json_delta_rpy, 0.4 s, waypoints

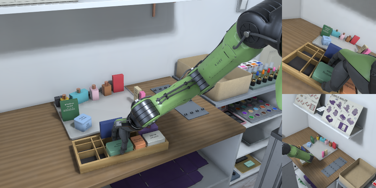R 335 -446 52, 17 -3 -98, -15 -99 0, 51, tips 15 14 124, 21 80 125, 4 79 125, -10 40 66. Base. Camera 675 201 662, -48 -73 -48, -84 54 2

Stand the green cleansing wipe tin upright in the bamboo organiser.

{"arm": {"position": {"x": 0.3, "y": 0.5, "z": -1.9}, "rotation": {"roll": 0.3, "pitch": -0.1, "yaw": 0.0}, "grip": 0.63, "thumb": {"thumb_x": -2.3, "thumb_y": -5.3, "thumb_z": -0.2}, "index": {"index_x": 0.0, "index_y": 6.6, "index_z": 0.0}, "middle": {"middle_x": 0.0, "middle_y": 5.1, "middle_z": 0.0}, "ring": {"ring_x": 0.0, "ring_y": 0.0, "ring_z": 0.1}}}
